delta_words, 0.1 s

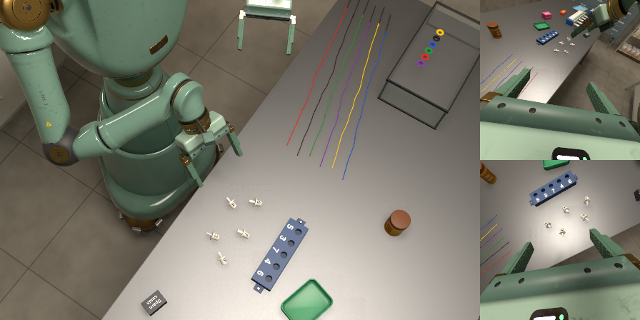R -9 1214 546, 37 83 -42, -75 0 -66, 110. L 101 1167 849, -9 48 -87, -99 1 10, 110. Camera 1376, 3 91 42, 100 -3 0

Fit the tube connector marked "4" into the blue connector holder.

R down 8 away 1 tipaway 0 L right 0 tipaway 0
